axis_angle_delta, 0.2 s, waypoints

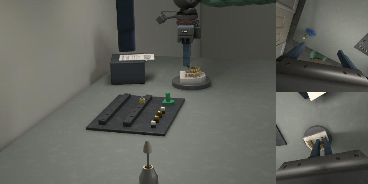R 602 -720 70, 0 0 -100, -20 -98 0, 13. L 773 72 319, 0 0 -100, 0 -100 0, 110. Base. Camera 762 699 437, 0 -95 -31, -100 1 -4

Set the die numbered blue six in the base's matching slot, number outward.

right position: -0.1 0.0 -0.6; gripper: 0.0
left position: 0.0 0.0 0.0
base: 0.0 0.0 0.0
